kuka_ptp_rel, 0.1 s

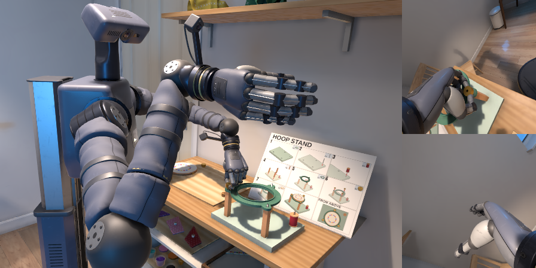R joints 33 66 14 142 14 -108 135, 427 -470 555, 99 -13 0, -13 -99 -7, 96, tips 15 -12 123, 21 106 124, 4 106 125, -13 107 122, -28 104 102. L joints 70 42 -82 109 87 -56 -22, 450 49 131, 0 1 -100, -10 100 1, 9, tips 19 -29 106, 18 -63 107, 6 -43 66, -10 -40 59, -21 -40 53. Torso joints 717. Base. Camera 227 -932 600, 11 96 -26, 99 -10 4

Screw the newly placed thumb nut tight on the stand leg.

R: PTP_REL {A1 -0.12, A2 -0.04, A3 0.11, A4 -0.03, A5 -0.02, A6 0.07, A7 -0.04}
L: PTP_REL {A1 -0.01, A2 -2.75, A3 0.98, A4 -5.02, A5 6.27, A6 -5.99, A7 -13.54}
L: GRIP(0.0)
